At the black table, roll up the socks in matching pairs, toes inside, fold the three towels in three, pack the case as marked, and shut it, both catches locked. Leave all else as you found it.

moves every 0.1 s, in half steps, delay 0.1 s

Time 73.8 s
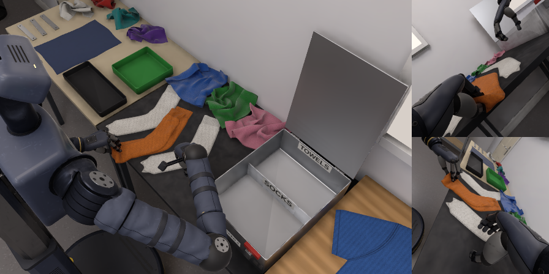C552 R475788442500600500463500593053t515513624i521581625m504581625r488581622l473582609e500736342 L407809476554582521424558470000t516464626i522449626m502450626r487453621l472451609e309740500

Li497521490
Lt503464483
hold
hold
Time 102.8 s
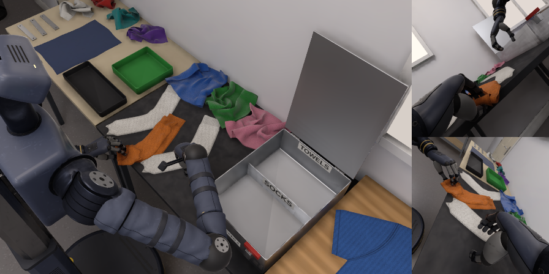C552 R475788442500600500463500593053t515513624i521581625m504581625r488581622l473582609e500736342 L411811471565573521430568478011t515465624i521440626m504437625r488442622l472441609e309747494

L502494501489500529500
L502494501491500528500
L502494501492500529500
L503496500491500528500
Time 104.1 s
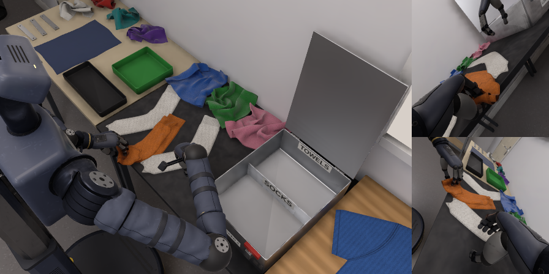C552 R475788442500600500463500593053t515513624i521581625m504581625r488581622l473582609e500736342 L411809471531595510410533471005t515461623i521442625m504439625r488444622l472442609e312741501

L506498502494500515500t501490496r500502500
L503498502496500509500
L502500501499500504500r500501500
hold
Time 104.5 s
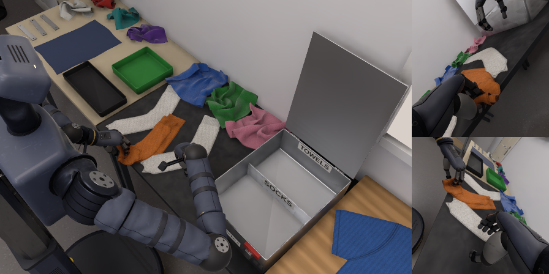C552 R475788442500600500463500593053t515513624i521581625m504581625r488581622l473582609e500736342 L412809471521598506407522470005t515461623i520442625m504440625r488445622l472443609e315741504

hold
hold
hold
L496494499498500503500
L490488498498500506500t502488496i500508497
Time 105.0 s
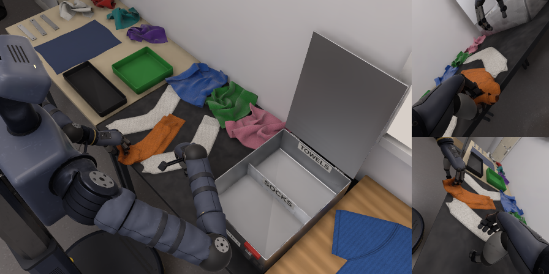C552 R475788442500600500463500593053t515513624i521581625m504581625r488581622l473582609e500736342 L412809472520598507407521470005t515461623i520442625m504440625r488446622l472443609e315741504

L487484498498500506500t502490497i500508498
L488484496498500506500
L490484498498500506500l500501500
L488486499498500506500t501489496r500501500
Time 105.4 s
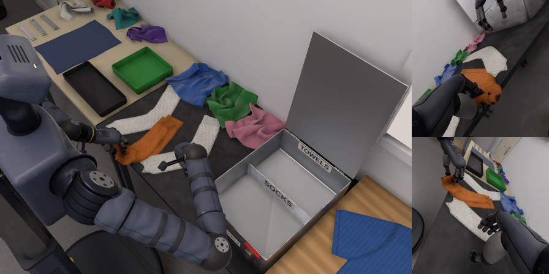C552 R475788442500600500463500593053t515513624i521581625m504581625r488581622l473582609e500736342 L410806471516599505406517470004t515461623i521442626m504440625r488446622l472443609e314739505

L493490500m500503499
hold
hold
hold
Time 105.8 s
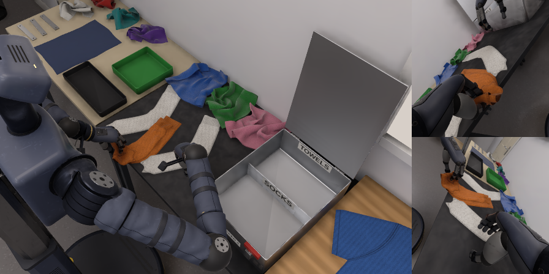C552 R475788442500600500463500593053t515513624i521581625m504581625r488581622l473582609e500736342 L408804471513599504406514470004t515461623i521442626m504441624r488446622l472444609e314737506

hold
L508500503496496512500
L514498507491494523500
L519496508489494529500t502487495i500509496
L517496507489494529500t501489496i500508497
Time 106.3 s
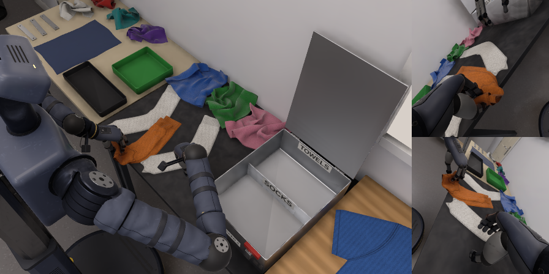C552 R475788442500600500463500593053t515513624i521581625m504581625r488581622l473582609e500736342 L410804472503600501406503467004t515461623i521442626m504441624r488446622l472444609e318738507

L517496507489494529500t502487496i499509497e557510520
L517496507489492529500t501489496i499508497
L517496507489492529500t502486495i499510497m501503499
L515498506489494529500t502488495i500509497l500501500
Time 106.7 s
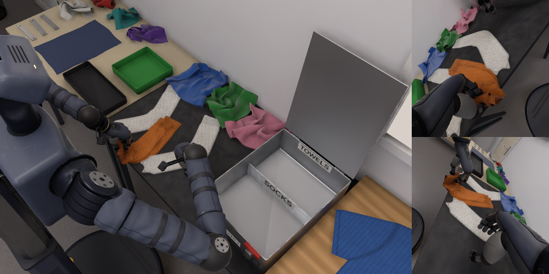C552 R475788442500600500463500593053t515513624i521581625m504581625r488581622l473582609e500736342 L412803473482598492409480463004t515460623i521442625m504441624r488446622l472444609e329741511

L514500507488494528500t501489496
L514504507488494528500r500501500
L514506507486494527500
L514504507486494527500
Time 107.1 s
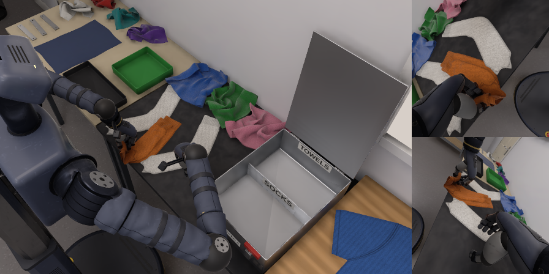C552 R475788442500600500463500593053t515513624i521581625m504581625r488581622l473582609e500736342 L415803474462591482418458462004t515461623i522443626m504441624r488447622l472445609e340743512

L511504508486496527500
L513506506489496526500
L513506506489494526500
L513506506486494527500
